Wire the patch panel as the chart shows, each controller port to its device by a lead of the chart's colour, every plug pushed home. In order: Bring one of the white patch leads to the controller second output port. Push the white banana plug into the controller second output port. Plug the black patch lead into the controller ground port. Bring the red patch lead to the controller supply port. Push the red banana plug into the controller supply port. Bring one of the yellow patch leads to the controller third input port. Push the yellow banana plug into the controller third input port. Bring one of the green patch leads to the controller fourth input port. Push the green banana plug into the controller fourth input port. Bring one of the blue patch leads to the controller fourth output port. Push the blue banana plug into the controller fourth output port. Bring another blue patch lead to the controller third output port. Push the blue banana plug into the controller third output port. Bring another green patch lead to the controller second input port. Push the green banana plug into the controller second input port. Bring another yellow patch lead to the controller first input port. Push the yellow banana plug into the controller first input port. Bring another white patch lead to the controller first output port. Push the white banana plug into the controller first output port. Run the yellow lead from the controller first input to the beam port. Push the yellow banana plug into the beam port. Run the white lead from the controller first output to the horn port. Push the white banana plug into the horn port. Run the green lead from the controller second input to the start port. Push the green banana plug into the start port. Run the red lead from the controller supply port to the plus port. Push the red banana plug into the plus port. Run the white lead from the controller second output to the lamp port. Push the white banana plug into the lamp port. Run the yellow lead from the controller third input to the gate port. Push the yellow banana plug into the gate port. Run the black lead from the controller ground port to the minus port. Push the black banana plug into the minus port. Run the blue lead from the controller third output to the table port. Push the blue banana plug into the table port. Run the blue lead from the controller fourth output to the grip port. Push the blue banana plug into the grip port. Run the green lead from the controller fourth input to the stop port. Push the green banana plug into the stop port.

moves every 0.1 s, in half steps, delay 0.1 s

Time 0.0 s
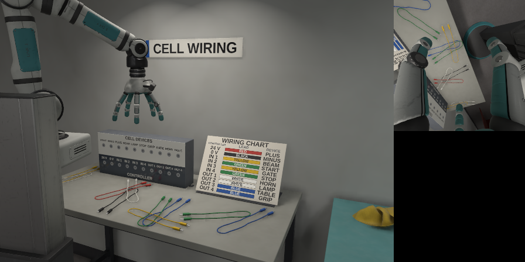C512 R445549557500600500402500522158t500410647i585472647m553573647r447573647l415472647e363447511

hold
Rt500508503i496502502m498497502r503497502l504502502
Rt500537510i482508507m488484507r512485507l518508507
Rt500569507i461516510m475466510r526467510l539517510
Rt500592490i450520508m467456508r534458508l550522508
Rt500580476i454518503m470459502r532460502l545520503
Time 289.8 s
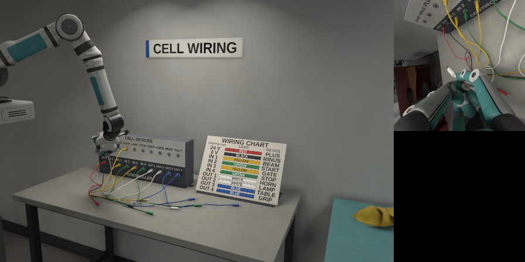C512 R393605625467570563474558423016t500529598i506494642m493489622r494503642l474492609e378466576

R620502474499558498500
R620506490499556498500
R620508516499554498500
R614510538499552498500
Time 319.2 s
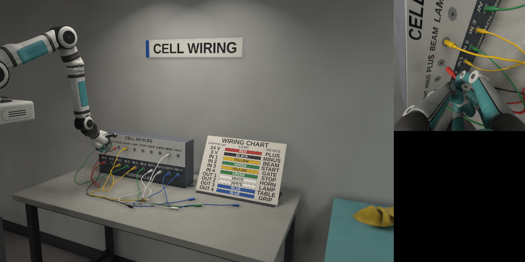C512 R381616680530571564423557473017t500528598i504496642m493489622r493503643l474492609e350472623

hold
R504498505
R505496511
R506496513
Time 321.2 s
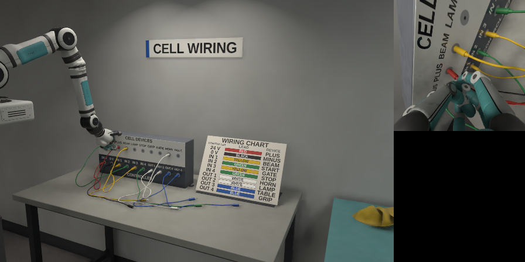C512 R386615688530571563422557473016t500529598i505500642m493489622r496506643l474492609e350473624

R506498505
R501500498
R496500489
R497500490
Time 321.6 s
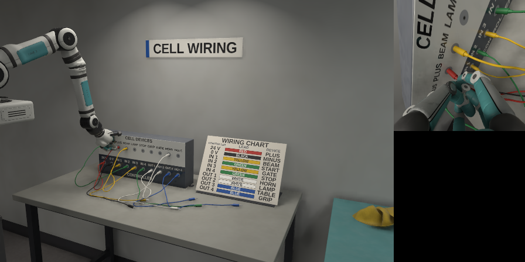C512 R385616687530571564423557473016t500528598i505499641m493489622r495505642l474492609e350473624

R498498494
Rr509492492
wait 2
Ri510498505r498508504
hold
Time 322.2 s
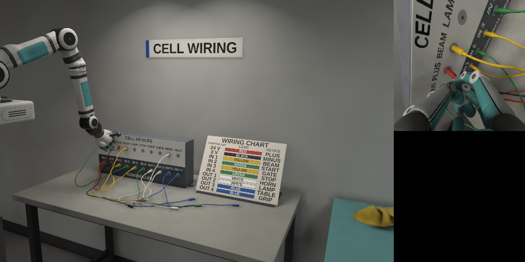C512 R385616687530571564423557473016t500528598i504498641m493489622r494504642l474492609e350473624

Ri509498505
Rr499504502
hold
hold
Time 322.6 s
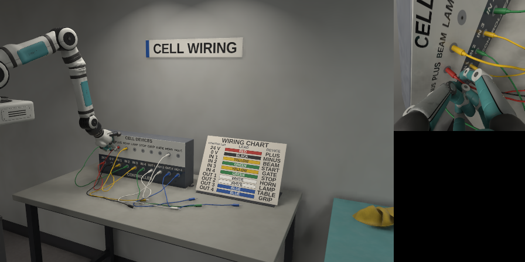C512 R385616686530571564423557473021t500528598i513496646m493489622r492511646l474492609e350473624

hold
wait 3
R500478485
R503460470500502500500
R523456447500510500500
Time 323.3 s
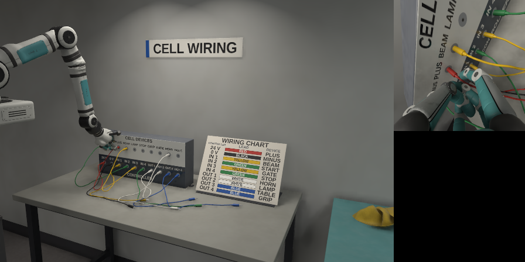C512 R385613685530571564423557473021t500528598i513496646m493489622r492511646l474492609e350472623

R546466425500518500500
R565476413500526500500
R576486408500532500500
R578492407500536500500
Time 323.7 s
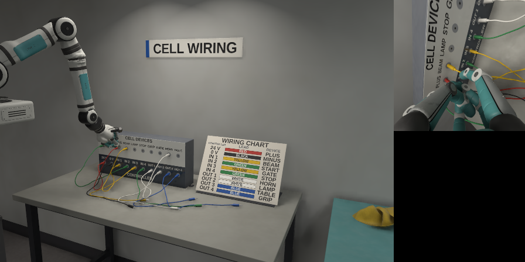C512 R396606668540571559419557486021t500528598i513496646m493489622r492511646l474492609e354464615

R578494407500538500500
R578496405500540500500
R578498407500542500500
R578498407500544500500
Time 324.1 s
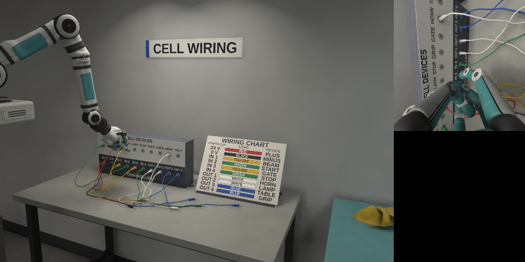C512 R414606648554571545418557509021t500528598i513496646m493489622r492511646l474492609e361462606

R579502409499546498500
R579510409499546498500
R577520410498546501500
R574534413498544501500
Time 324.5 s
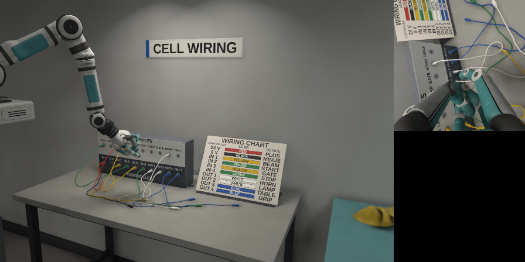C512 R432607627566571525426557536021t500528598i513496646m493489622r492511646l474492609e367464599

R571546418500542500500
R566562423499542498500
R561576431498540499500
R554588437498536501500
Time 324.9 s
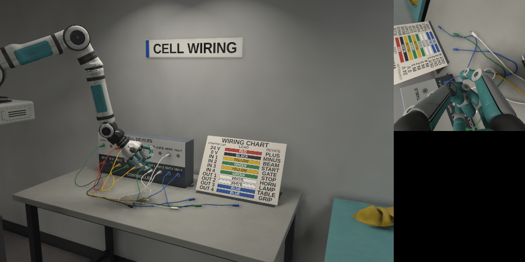C512 R447619609570571504440557557021t500528598i513496646m493489622r492511646l474492609e376474595

R550592443500532500500
R540592452499526498500
R529586464499518498500
R513572481500510500500
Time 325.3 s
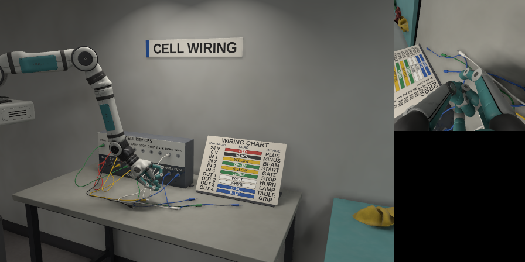C512 R458639598570571488454557568021t500528599i513496646m493489621r492511646l474492609e384495593

R502552493
R498526499
R498508499
hold
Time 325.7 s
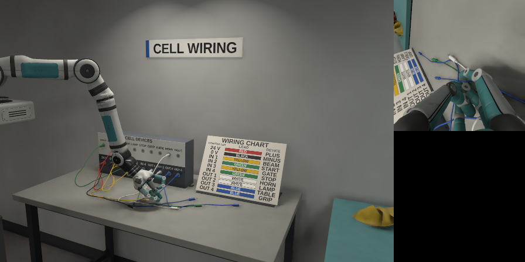C512 R459648596569571486455557569021t500529598i513496646m493489622r492511646l474492609e385507592

hold
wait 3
R494498502
hold
hold
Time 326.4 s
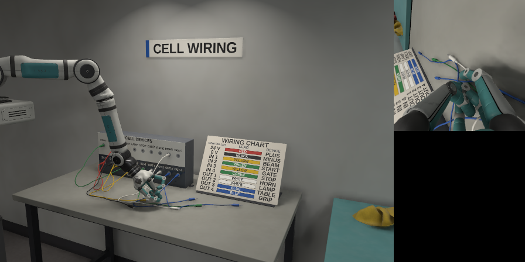C512 R459648596569571486455557569021t500528598i513496646m493489622r492511646l474492609e385507592

hold
R508506491500504500500
R518516484499506498500
R525530480499508498500
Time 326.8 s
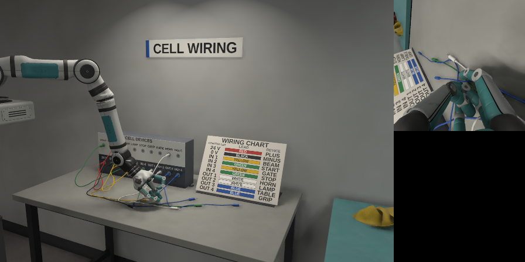C512 R459649596569571485456557570021t500528598i513496646m493489622r492511646l474492609e385508592

R528536481500508500500
R517530488500506500500
R506516494
R505504496
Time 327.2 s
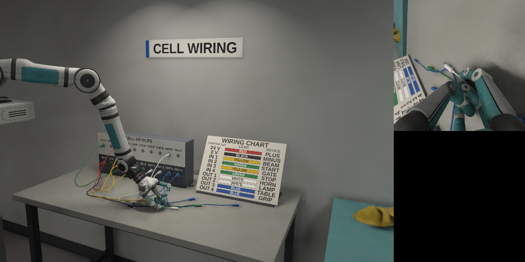C512 R465657592568571481460557572020t500528598i512495646m493489622r492510646l474492609e386518590

R511502495i503501501r500502501
R515502493i504501502r500504502
R515500493i506502503r500506503
R510502497i508502504r501508503
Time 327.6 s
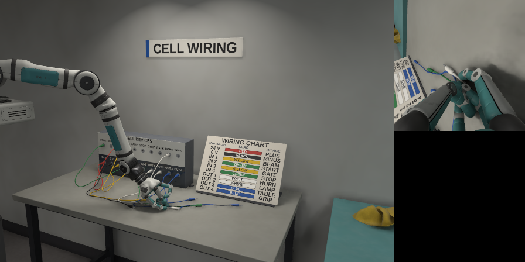C512 R467657591568571481460557572020t500529598i511495646m493489622r492509646l474492609e386519589

R502504501i510502504r501509504
Ri511502504r500509504
R498508501
hold
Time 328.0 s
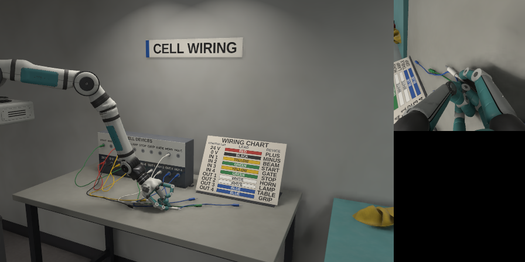C512 R469656591569570481461558572019t500528598i513495647m493489622r493510646l474492609e386520589

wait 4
Ri487505492r507489492
hold
Ri488505493
Ri493503495r505494495
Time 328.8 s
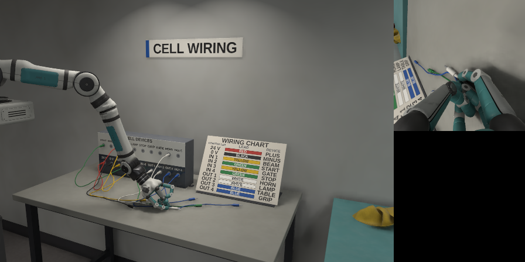C512 R469658591568571481460557572016t500528598i507496643m493489622r496504643l474492609e386521589

Ri493504495r506493494
Ri491504494r506492493
hold
hold
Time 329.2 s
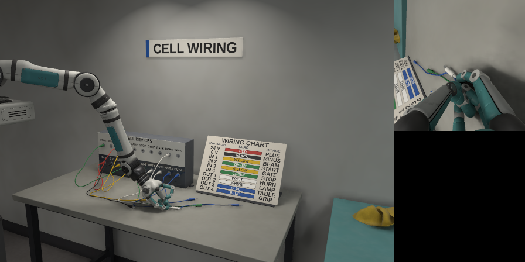C512 R469658591568571481460557572015t500528597i506496643m493489622r495504643l474492609e386521588

Rr507492493
hold
hold
R498478499
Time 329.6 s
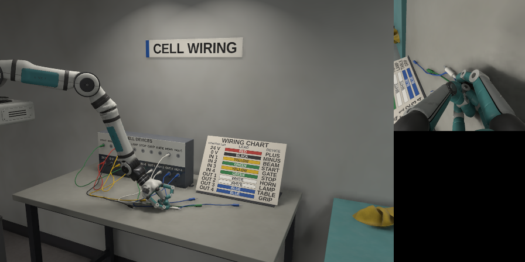C512 R469658591568571481460557572016t500528598i505495642m493489622r495503642l474492609e386521588

R496454499
R487426504500492500500
R471408509500484500500
R460392514500476500500
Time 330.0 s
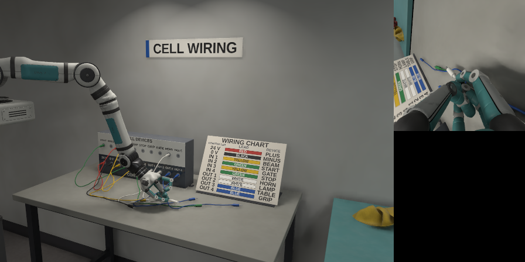C512 R467646592569571484457557570015t500528598i505495642m493489622r495503642l474492609e387511589

R449384518500470500500
R440382523500464500500
R432388525500460500500
R421402530500458500500
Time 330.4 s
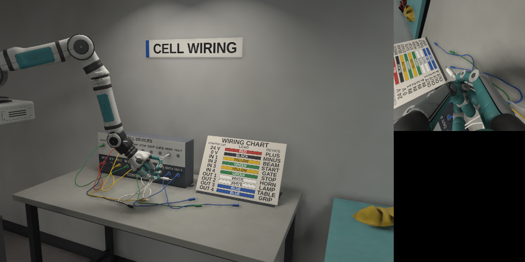C512 R454619598571571504440557555015t500528598i505495642m493489622r495503642l474492609e381477586

R407418539500456500500
R394442545500454500500
R386462550500452500500
R382480553502452499500
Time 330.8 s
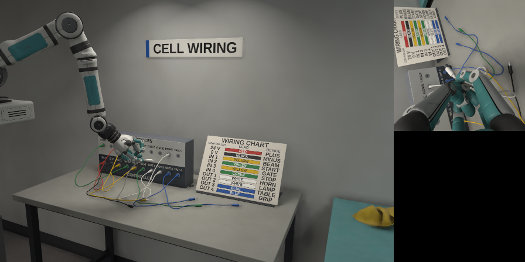C512 R435607606567571523426558535016t500528598i505495642m493489622r494503642l474492609e374464584

R383494557502452499500
R389502567501452502500
R402506582501452502500
R424510601502454499500
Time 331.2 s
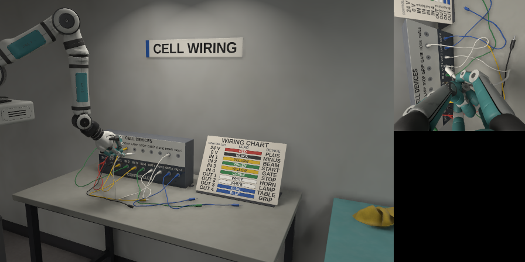C512 R410605621554571545419557508016t500528598i505495642m493489622r494503642l474492609e369459588

R452512615502458499500
R479516623501460502500
R503522625501464502500
R516528614500472500500
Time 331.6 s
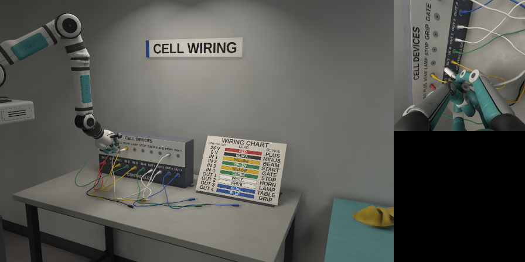C512 R401608646538571559420557483016t500528599i505495642m493489621r494503642l474492609e366462600

R522530598502478499500
R520528573
R519526549500496500500
R510514524
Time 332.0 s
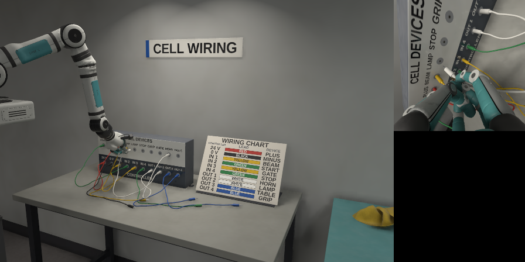C512 R405615666531571564422557474016t500529598i505495642m493489622r494503642l474492609e365471608

R502504506
hold
hold
hold
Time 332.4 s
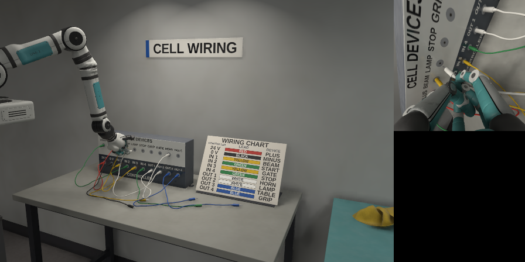C512 R406616668531571564423557473016t500528598i505495642m493489622r494503642l474492609e366474610

hold
hold
R501498498
hold
hold
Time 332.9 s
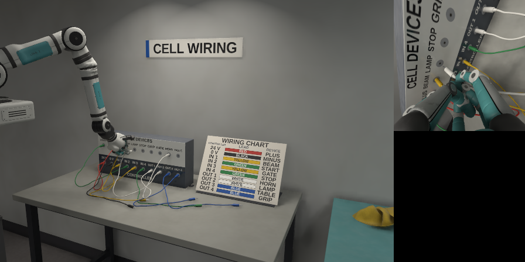C512 R407616668531571564423557473015t500528598i505495642m493489622r494503642l474492609e366474610

hold
hold
R503496503
R507494508502500501500
